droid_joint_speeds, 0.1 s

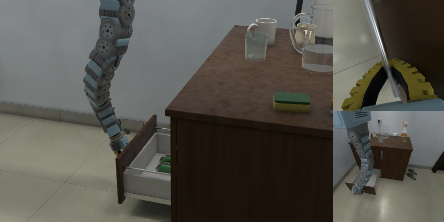R joints -78 -3 -15 11 -74 -18 39, 49 167 64, 42 0 -91, 91 0 42, 0. Torso joints 11. Base. Camera 868 -1663 1233, -29 87 -41, 95 32 -1

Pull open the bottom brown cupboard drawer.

[-0.12, 0.09, -0.07, -0.14, -0.17, -0.05, 0.53, 1.00, 0.000, 0.000, 0.000, 0.00]
